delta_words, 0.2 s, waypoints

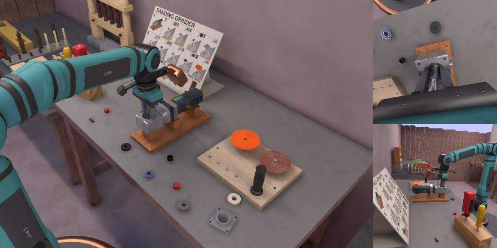R -125 702 913, 1 100 0, -67 1 74, 26. Base. Camera 810, 0 63 78, 100 0 0

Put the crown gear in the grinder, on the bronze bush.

R up 1 away 1 tipaway 0 open 10 B500500500
